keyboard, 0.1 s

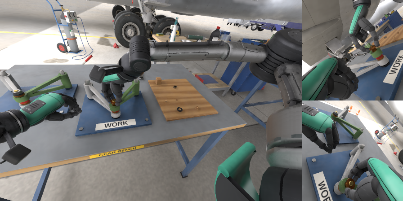R -108 284 324, 0 100 0, -78 0 63, 21, tips 16 28 125, 23 65 125, 6 64 126, -10 43 56, -22 42 51. L -233 316 284, 22 80 55, -31 59 -74, 0, tips 15 -41 123, 21 -51 125, 4 -50 125, -12 -51 122, -27 -53 110. Base. Head -31 30. Camera 372, 7 64 77, 99 -11 0

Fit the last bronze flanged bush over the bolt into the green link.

R> f2 x15
